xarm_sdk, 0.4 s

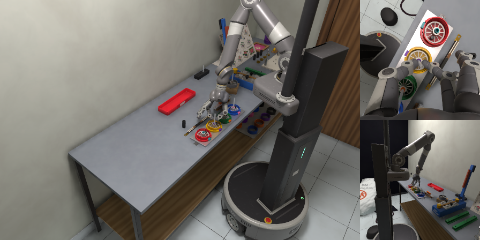R 260 320 890, -19 29 -94, 70 71 8, 6, tips 0 -16 175, 30 94 177, 0 14 178, -30 103 173. Base. Camera -777 1211 1949, 66 -41 -62, -53 -85 0
arm.set_servo_cartesian([260.2, 319.5, 889.6, 175.2, -20.0, 136.8])
arm.set_gripper_position(34)
arm.move_thumb(0.0, -15.9, 175.4)
arm.move_index(30.3, 94.5, 176.7)
arm.move_middle(0.0, 13.5, 177.9)
arm.move_ring(-30.3, 103.0, 173.1)
base.move(0.0, 0.0, 0.0)

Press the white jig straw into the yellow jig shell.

arm.set_servo_cartesian([260.3, 319.5, 892.6, 175.1, -19.5, 136.8])
arm.set_gripper_position(74)
arm.move_thumb(0.0, -19.5, 175.4)
arm.move_index(30.3, 110.4, 167.6)
arm.move_middle(0.0, 17.1, 177.8)
arm.move_ring(-30.3, 114.8, 165.9)
